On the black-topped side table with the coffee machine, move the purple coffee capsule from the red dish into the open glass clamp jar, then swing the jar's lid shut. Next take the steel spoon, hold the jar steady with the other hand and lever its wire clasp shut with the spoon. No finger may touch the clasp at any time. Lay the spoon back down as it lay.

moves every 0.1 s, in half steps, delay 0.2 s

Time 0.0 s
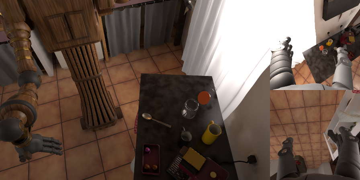C553 R397694312500600500595500532126t500425645i523574647m500574647r477574647e371665388 L562593437569559459441514420126t500576645i523426647m500426647r477426647e544610525

hold
Li500498499r500498499
Li500490495r500490495
Li500486493r500486493
Li500480489r500480489
Li500484491r500484491
Li500487491r500487491
Li500491492r500491492
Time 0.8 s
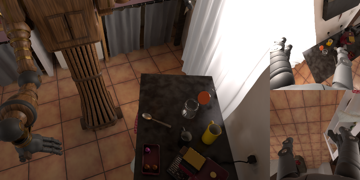C553 R397694312500600500595500532126t500425645i523574647m500574647r477574647e371665388 L562593437569559459441514420126t500576645i523416642m500426647r477416642e544610525

hold
hold
hold
L499500499499500501500i500499500r500499500
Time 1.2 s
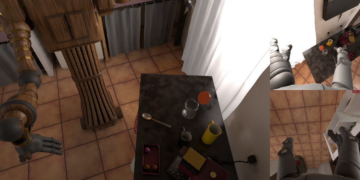C553 R397694312500600500595500532126t500425645i523574647m500574647r477574647e371665388 L562593437569559459441514420126t500576645i523400631m500426647r477400631e544610525

L498502491497500503500
L496504487494502503500e502504496
R499498501 L495506483491502505500e505514487
L492508477490502507500e503512489
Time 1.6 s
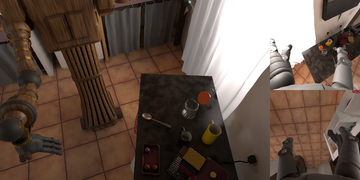C553 R397695312500600500595500532126t500425645i523574647m500574647r477574647e371665388 L562593436569559458441512420126t500576645i523397628m500426647r477397628e544609526

L491510473488502508500e505510490
L490512468485502511500e503510489
L487514463482502513500e503512489
L485516460481504515500e506514486
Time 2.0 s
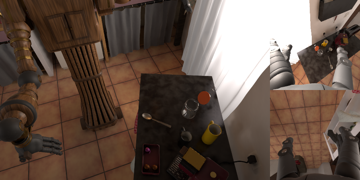C553 R397694312500600500595500532126t500425645i523574647m500574647r477574647e371665388 L561595431566559453439505421126t500576645i523397629m500426647r477397629e545612523

L482518457481504518500e503518486
L481520452478504520500e506518483
L477520448476504524500e504520483
L473520446473504527500e505520482
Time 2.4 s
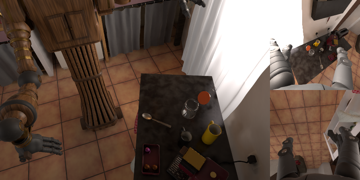C553 R397694312500600500595500532126t500425645i523574647m500574647r477574647e371665388 L558599421557559443438485423126t500576645i523398629m500426647r477398629e546615520

L468522445473502530500e502526485
L466522445473502533500e502530482
L463522445473504536500e502528482
L460522444473504541500
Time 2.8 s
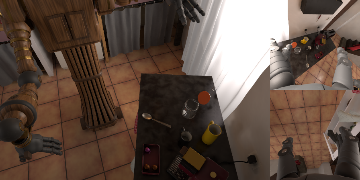C553 R397695312500600500595500532126t500425645i523574647m500574647r477574647e371665388 L553603411546557432442461429126t500576645i523398629m500426647r477398629e546621516

L458522446471502545500
L456520446471502548500
L451518450474504551500
L450516451475504556500
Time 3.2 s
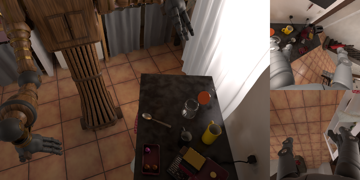C553 R397695312500600500595500532126t500425645i523574647m500574647r477574647e371665388 L543609396525551418460428443126t500576645i523398629m500426647r477398629e547628513

L450516454473502560500
L451514458475502564500
L452510463477504567500
L453506467479504568500
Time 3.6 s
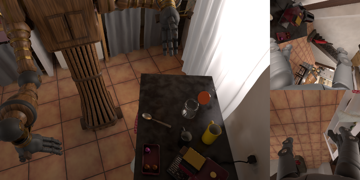C553 R397694312500600500595500532126t500425645i523574647m500574647r477574647e371665388 L533613386506541409490410458126t500576645i523398629m500426647r477398629e546637508

L457504471479504571500
L461504476480504576500
L467502482482506579500
L471498486482508581500
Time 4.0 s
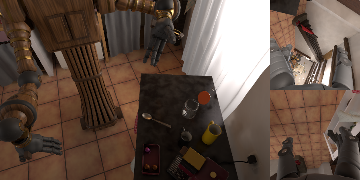C553 R397694312500600500595500532126t500425645i523574647m500574647r477574647e371665388 L521615377486519403544414476126t500576645i523398629m500426647r477398629e543648505

L476496492482510584500
L483494496481512586500
L493492501476512587500
L504490507474512584500
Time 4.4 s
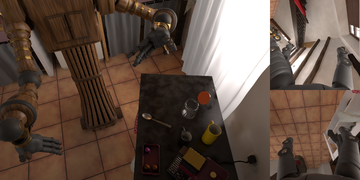C553 R397694312500600500595500532126t500425645i523574647m500574647r477574647e371665388 L514614373476493403587454482126t500576645i523398629m500426647r477398629e538660504

L518492514471510578500
L533494518469504572500
L547500522466496569500
L558512525466490566500
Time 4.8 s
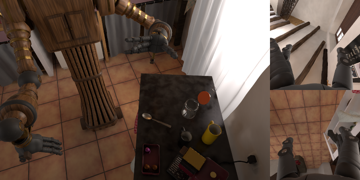C553 R397694312500600500595500532126t500425645i523574647m500574647r477574647e371665388 L515612375483460410596512477126t500576645i523398629m500426647r477398629e529673504

L570528528469486567500
L577548530473482568500
L579568533477478567500
L578588537480474567500
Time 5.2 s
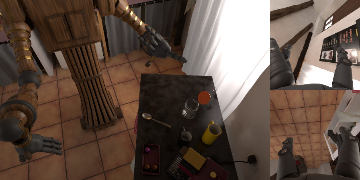C553 R397694312500600500595500532126t500425645i523574647m500574647r477574647e371665388 L529614381516438424580554473126t500576645i523398629m500426647r477398629e517686503

L570608541484472569500
L560626542490470569500
L548640543494468568500
L534648542497468568500
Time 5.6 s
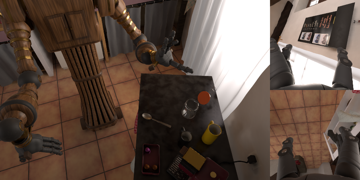C553 R397694312500600500595500532126t500425645i523574647m500574647r477574647e371665388 L548634389561448440547584474126t500576645i523398629m500426647r477398629e502696503

L521656535501468567500
L510656523506468568500
L500652500510472570500
L489634470514480566500
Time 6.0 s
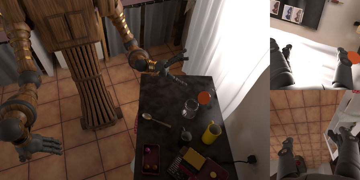C553 R397694312500600500595500532126t500425645i523574647m500574647r477574647e371665388 L556668399591487460505597478126t500576645i523398629m500426647r477398629e486704502

L479608451515488557500
L470582443513494553500
L462566440512498549500
L453554440512502546500
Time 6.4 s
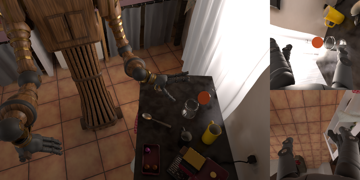C553 R397694312500600500595500532126t500425645i523574647m500574647r477574647e371665388 L555700395591535476461591484126t500576645i523398629m500426647r477398629e478705486

L444546442512506546500
L439536442512508543500
L434528443511510539500
L432520446510510537500
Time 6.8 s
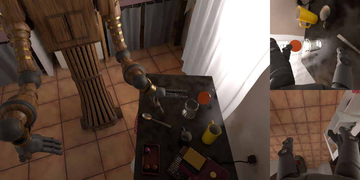C553 R397694312500600500595500532126t500425645i523574647m500574647r477574647e371665388 L544714381572567481431572492126t500576645i523398629m500426647r477398629e475701469

L431512452511512536500
L430504456511514533500
L431498460510516532500
L434494463507516529500
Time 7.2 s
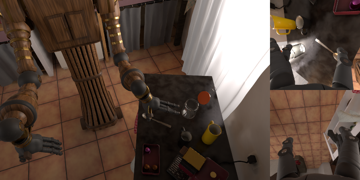C553 R397695312500600500595500532126t500425645i523574647m500574647r477574647e371665388 L528720369548586483413549504126t500576645i523398629m500426647r477398629e473696456

L438490468507514526500
L440488471508514523500
L444486475508514520500
L451486479506512519500
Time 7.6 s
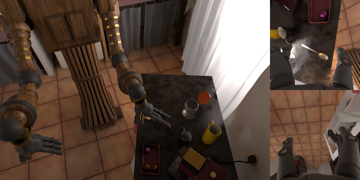C553 R397694312500600500595500532126t500425645i523574647m500574647r477574647e371665388 L513719360526595485406529517126t500576645i523398629m500426647r477398629e472690446

L457484483505510517500
L462484486505510514500
L466488490502510511500
L473488492502508509500
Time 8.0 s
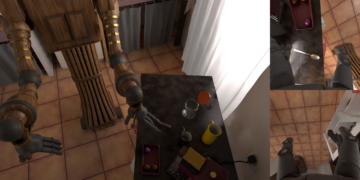C553 R397694312500600500595500532126t500425645i523574647m500574647r477574647e371665388 L501716355511599488405514527126t500576645i523398629m500426647r477398629e470685440

L479492495502506509500
L486494497
L493494498500502503500
hold
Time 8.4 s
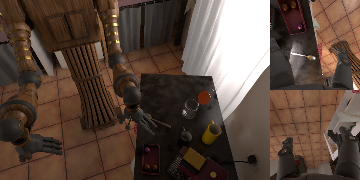C553 R397694312500600500595500532126t500425645i523574647m500574647r477574647e371665388 L495714353504599490406507533126t500576645i523398629m500426647r477398629e469682437

hold
hold
L499526493t500495500m500505500
L499552484
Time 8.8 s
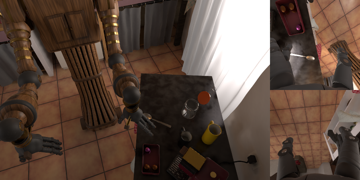C553 R397694312500600500595500532126t500425645i523574647m500574647r477574647e371665388 L494713353501599490406505534126t500576645i523398629m500426647r477398629e469682437

L499564482500498500500m500505500
L498568480t500498500m500501500
L498570480500498500500t500493502i500501501m500512503r500501501
L498568480500498500500t500498500i500500499m500501500r500500499
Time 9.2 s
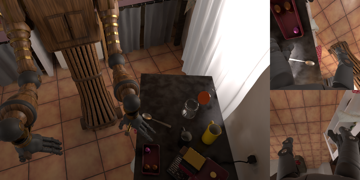C553 R397694312500600500595500532126t500425645i523574647m500574647r477574647e371665388 L494725349501600491406504534122t500571645i523398629m500432647r477398629e469681436

L498560483499498499500t500494502i500501501m500510502r500501501
L499550487t500501499i500499499m500496498r500499499
L499534493t500496501i500499499m500507501r500499499
L500522497t500502498i500498498m500494498r500498498
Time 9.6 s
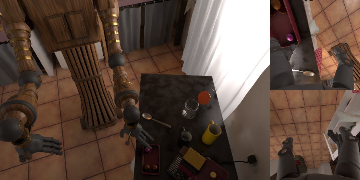C553 R397694312500600500595500532126t500425645i523574647m500574647r477574647e371665388 L493740345502600491405505532111t500567646i523400631m500438648r477400631e470679434

L500518500t500502499i500498498r500498498
L500518500i500497497r500497497
L502512493
L505508487i500496497r500496497
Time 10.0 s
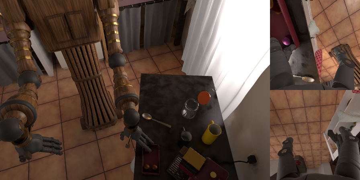C553 R397694312500600500595500532126t500425645i523574647m500574647r477574647e371665388 L493745345502600491405505532115t500567645i523400632m500434647r477400632e471677432

L508504482
L509500481i500497497r500498498
L509494481i500499499
L508490485
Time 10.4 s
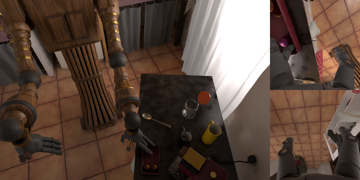C553 R397694312500600500595500532126t500425645i523574647m500574647r477574647e371665388 L494747342502600491405505532118t500568645i523398630m500433646r477398630e473673429

L503474494
L497462503
L495474507
L498490504
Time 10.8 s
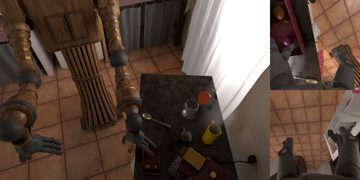C553 R397695312500600500595500532126t500425645i523574647m500574647r477574647e371665388 L496744339502600490405505532118t500569645i523397629m500433646r477398629e474667425

hold
hold
L509494495494480500500t500496500m500505500
L516488491486458499500t500488500m500512500
